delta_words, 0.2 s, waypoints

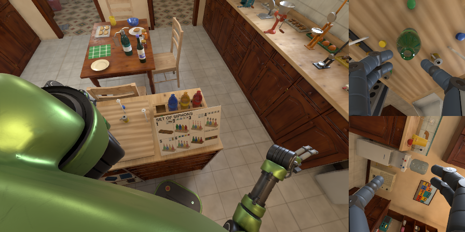R 607 634 166, 94 24 25, 12 -90 41, 80, tips 0 -49 146, 12 48 147, -12 48 147. L -525 694 474, -3 100 -5, 57 6 82, 47, tips 0 32 145, 12 -31 147, -12 -31 147. Base. Camera 934, 0 85 53, 100 0 0

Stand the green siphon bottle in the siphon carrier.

R right 1 open 1t500501500i500501500m500501500 L left 1 down 12 tipaway 0 open 1t500500500i500499500m500500500 B500500500
